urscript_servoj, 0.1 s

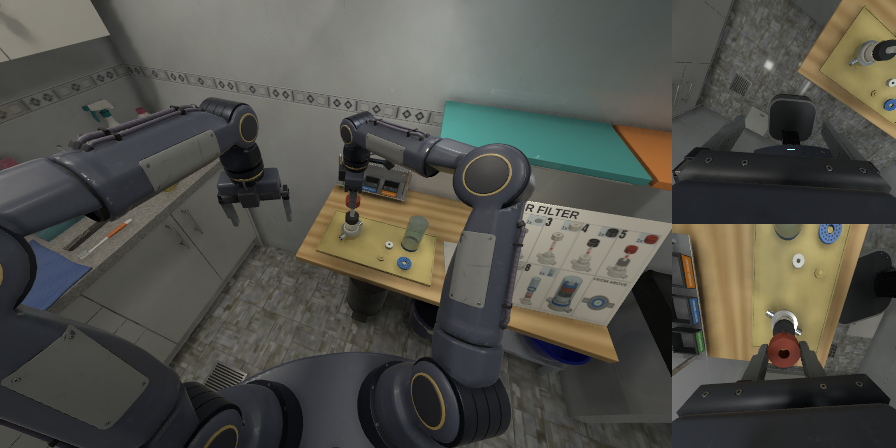R joints -1 45 26 67 -37 81 -45, 568 -126 175, 0 0 -100, -97 26 0, 43. L joints -27 19 -2 88 -18 82 29, 431 115 273, 0 0 -100, 0 -100 0, 110. Torso joints 520. Base. Camera 50 -9 680, 64 -8 -76, -12 -99 0
servoj([-0.0143, 0.7838, 0.4502, 1.1750, -0.6483, 1.4167, -0.7842]) # right
rq_move(156) # right
servoj([-0.4671, 0.3300, -0.0284, 1.5345, -0.3096, 1.4372, 0.5059]) # left
rq_move(0) # left
set_torso([0.520])
set_base([0.000, 0.000, 0.0000])

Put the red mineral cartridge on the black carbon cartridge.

servoj([-0.0020, 0.7972, 0.4418, 1.2065, -0.6559, 1.3726, -0.7763]) # right
rq_move(179) # right
set_base([0.000, 0.000, -0.0001])
